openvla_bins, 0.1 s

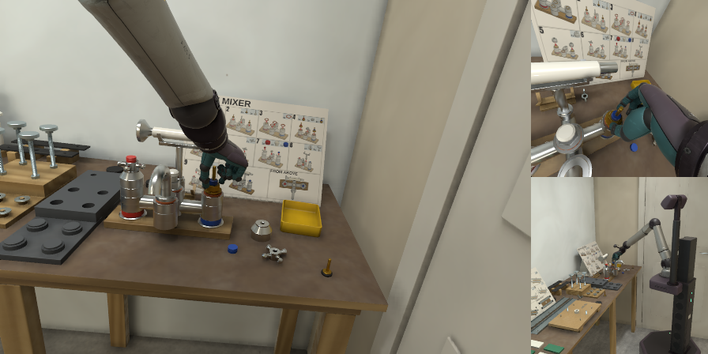R -113 9 713, -32 77 55, 68 -21 70, 17, tips 15 25 124, 15 69 125, 6 45 73, -10 40 66, -21 39 59. Base. Camera 407, 12 -92 -36

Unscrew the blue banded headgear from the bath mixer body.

128 127 128 126 150 137 42 128 128 128 128 128 128 128 128 128 128 128 128 128 128 128 128 128 128
